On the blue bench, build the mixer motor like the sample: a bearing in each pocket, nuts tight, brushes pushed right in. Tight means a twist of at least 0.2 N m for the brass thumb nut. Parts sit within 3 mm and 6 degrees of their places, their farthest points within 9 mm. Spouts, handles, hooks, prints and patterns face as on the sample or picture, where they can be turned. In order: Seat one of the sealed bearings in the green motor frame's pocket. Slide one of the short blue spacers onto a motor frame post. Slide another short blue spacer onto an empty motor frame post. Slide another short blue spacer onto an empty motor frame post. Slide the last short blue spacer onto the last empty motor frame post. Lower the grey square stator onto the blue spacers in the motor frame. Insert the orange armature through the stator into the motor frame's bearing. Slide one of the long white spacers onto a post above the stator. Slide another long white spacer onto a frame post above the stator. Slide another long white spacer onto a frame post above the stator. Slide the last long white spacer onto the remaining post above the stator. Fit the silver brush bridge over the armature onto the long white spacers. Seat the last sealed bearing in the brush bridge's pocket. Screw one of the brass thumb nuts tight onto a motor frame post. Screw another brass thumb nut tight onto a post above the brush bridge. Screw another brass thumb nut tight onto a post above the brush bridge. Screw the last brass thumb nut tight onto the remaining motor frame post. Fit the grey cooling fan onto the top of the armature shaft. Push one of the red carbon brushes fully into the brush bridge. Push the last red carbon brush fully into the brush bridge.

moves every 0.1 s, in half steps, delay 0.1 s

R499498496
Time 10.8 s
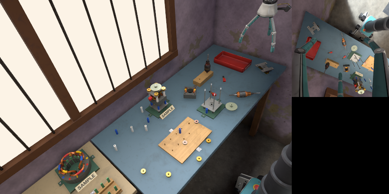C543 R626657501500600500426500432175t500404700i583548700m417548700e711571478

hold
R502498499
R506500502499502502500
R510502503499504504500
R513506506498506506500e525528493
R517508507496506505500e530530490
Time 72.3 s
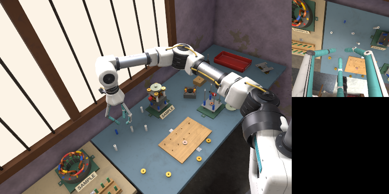C543 R441692418500600500590500544035t500476700i520512699m479511699e520635456

hold
hold
R494512505502496501500t500503500i498499500m502499500
R487528515503494503500t500504499i495497499m505498499
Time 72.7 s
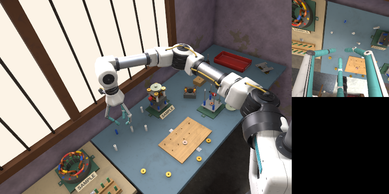C543 R441692417500600500590500544035t500476700i520512699m479511699e519635455

R473554529505488504500t500513496i485491495m515492495
R460576543507484504500t500502500i498499500m502499500
R451598554508478507500t500497502i504502502m497502502
R442612562510474507500t500494502
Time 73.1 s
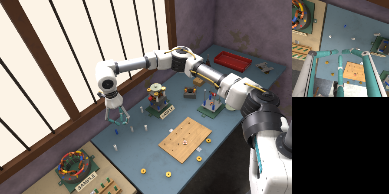C543 R435702423498600503586500551018t500484698i512507698m487507698e519639455

R440620568510472509500i503502501
R440620568510472509500
R445610561510474507500
R451594552510478507500
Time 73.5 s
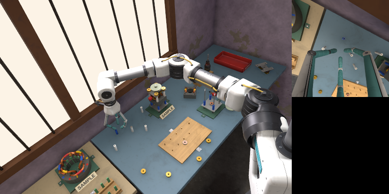C543 R424723436493599508577500564028t500480699i518510700m483510700e516647454

R465570540508482507500
R478546527505488506500
R490522514
hold
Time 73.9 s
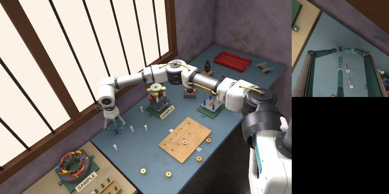C543 R418736443490599511570499572028t500480699i518510700m483510700e513654451

hold
R501496496
hold
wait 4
R499508498
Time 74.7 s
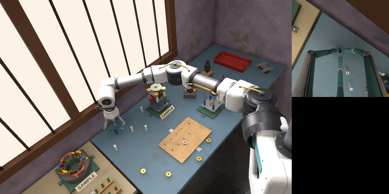C543 R417736443489599511570500572028t500480699i518510700m483510700e513654451

R497520497
R494528498
R496526499
R500516500
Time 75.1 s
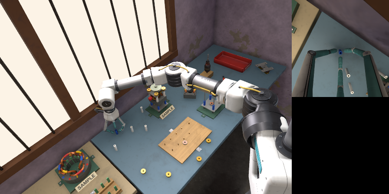C543 R416740443489599511570500572028t500480699i518510700m483510700e512656450

hold
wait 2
Rt500502501i498499501m502499501
hold
Rt500502501i498498501
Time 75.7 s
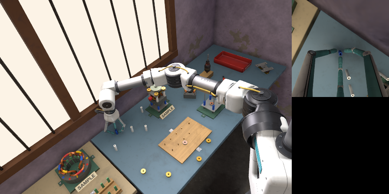C543 R416742443489599511570500572027t500480700i517510700m483510700e512657450

Rt500503501i496498500m503498500
Rt500503500i496498500m504498500
Rt500504499i495498499
Rt500505499i496497499m504497499
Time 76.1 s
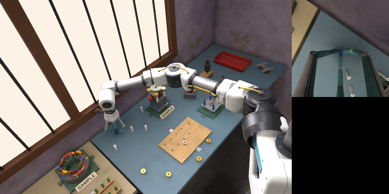C543 R416742443489599511570500572019t500484701i513508701m487508701e512657450

Ri496497499m504497499
Rt500504500m504498499
Rt500504499i497498499m504498499
Rt500504499i495498499m504498499
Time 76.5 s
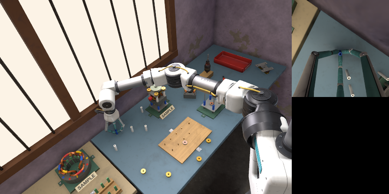C543 R416742443489599511570500572011t500488700i510505700m490506700e512657450

Rt500505499m504497499
Ri495498499
R501494496t500505499i494498498m505496498
R504482495i494497498
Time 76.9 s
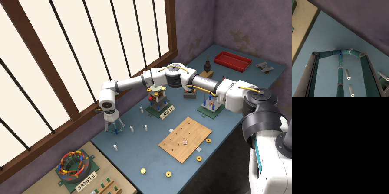C543 R416742443489599511570500572009t500490700i509506700m490506700e512657450

R507464490502498501500
R517446470502494501500
R530436442500490500500
R544434409500484500500
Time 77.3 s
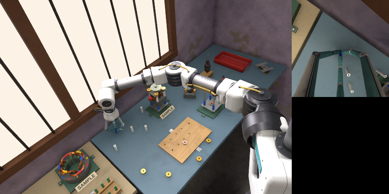C543 R417737442489599512569499573009t500490700i508506700m489506700e513655451

R553434384500478500500e511466512
R559436369501474498500
R561438366501474498500
R561440366499474498500
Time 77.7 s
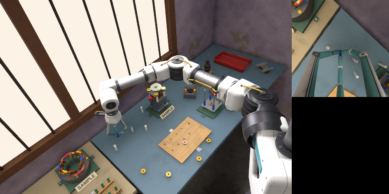C543 R425726424487599510560499580009t500490700i508506700m489506700e515648453

R561440366498474499500
R561438366498474499500
R562438366501474498500
R561438366501474498500
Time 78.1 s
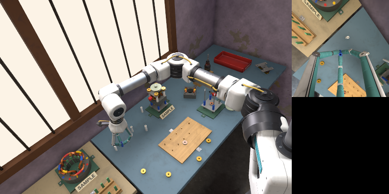C543 R435716401485599508546500589009t500490700i508506700m489506700e514644452

R561440366501474498500e466466459
R561438366498474499500e466466454
R561440366498474499500e465464450
R560438368498476499500
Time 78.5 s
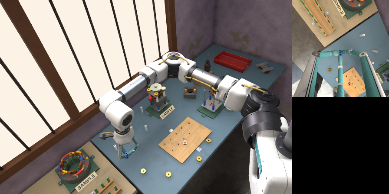C543 R445706377485599506532499595009t500490700i508506700m489506700e508638444

R559442369501476498500
R554446380501478498500
R547454397500480500500
R535464425500484500500
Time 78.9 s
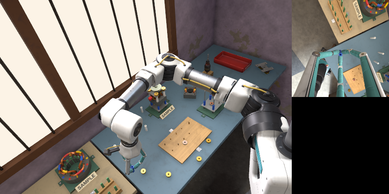C543 R455696354484599504517499599009t500490700i508506700m489506700e501631433

R524474447498490499500
R513486470498494499500
hold
hold
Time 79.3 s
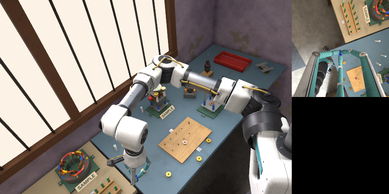C543 R460691343484599502510499600009t500490700i508506700m489506700e497628426

R502498499
hold
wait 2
B500500498
B499497491
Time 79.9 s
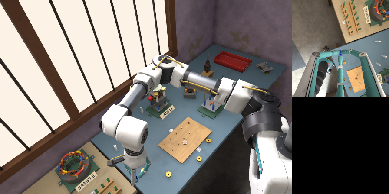C543 R460690343484599502509500600009t500490700i508506700m489506700e498628426

B498492482
B497487471
R505496504500500500500 B496483462
R503498505 B495479453
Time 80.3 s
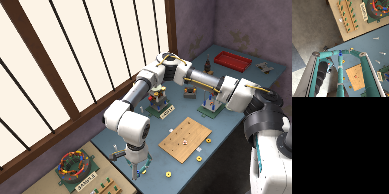C543 R462691351484599503514499599009t500490700i508506700m489506700e504628433

B493475445
R503498503 B492473437
B491470431
B491468425
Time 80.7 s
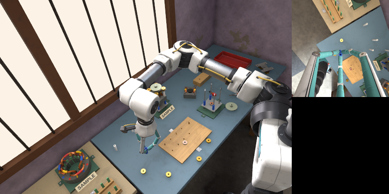C543 R471691378485599505529499596009t500490700i508506700m489506700e525628452

B490466421
B490466418
B489465417
B489464416
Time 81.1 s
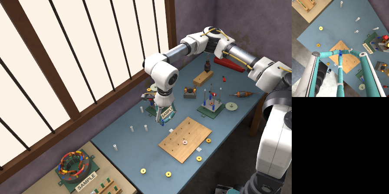C543 R492691415487599508550500587009t500490700i508506700m489506700e561628474

B489464417
B490465419
R499498496 B490467422
B491468427
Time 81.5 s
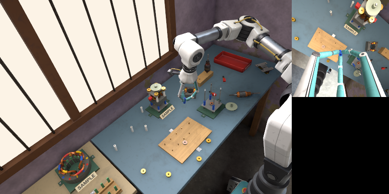C543 R523691447489599511569500572009t500490700i508506700m489506700e604628488

B492471432
B493473439
B493477446
B495480455
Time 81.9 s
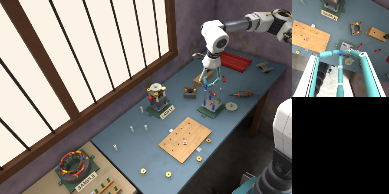C543 R554691467491599513582500557009t500490700i508506700m489506700e641628491

B496485463
B497489473
B498493483
hold
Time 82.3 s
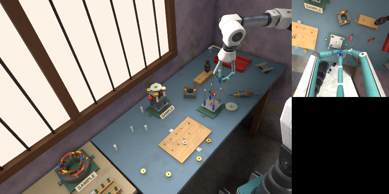C543 R573691476493599514588500547009t500490700i508506700m489506700e661628490

hold
hold
hold
hold
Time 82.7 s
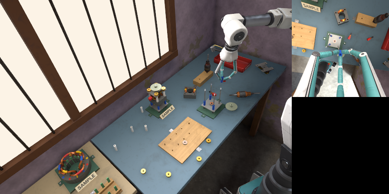C543 R574691476493599514589499546009t500490700i508506700m489506700e663628489

hold
R501506498498506499500
R499516498495512496500
R498528499491520495500
